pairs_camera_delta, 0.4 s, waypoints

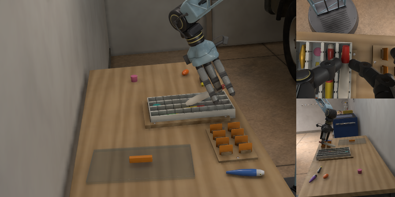R 246 -47 1627, 45 83 34, 5 35 -93, 11, tips 0 -19 175, 30 95 176, 0 15 177, -30 95 177. Camera 723, -7 -92 -38

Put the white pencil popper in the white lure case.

position x=+2 y=+32 z=+13 rotation rx=-0.2 ry=+0.2 rz=+0.2 grip=-11 thumb thumb_x=+0 thumb_y=+13 thumb_z=-5 index index_x=+0 index_y=+0 index_z=+0 middle middle_x=+0 middle_y=-20 middle_z=-9 ring ring_x=+0 ring_y=+0 ring_z=+0
